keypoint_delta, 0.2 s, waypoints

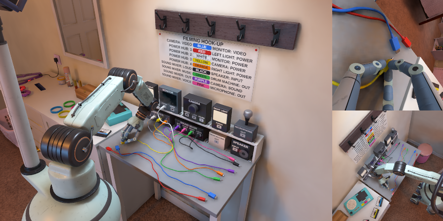R -259 846 1120, -58 71 -41, -79 -35 51, 8, tips 0 -12 146, 8 5 145, -12 8 146. Base. Camera 863, -2 51 86, 100 4 0

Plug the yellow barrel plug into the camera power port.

R500501500493498504505503497t500508495i493495495m511491493 B500500500
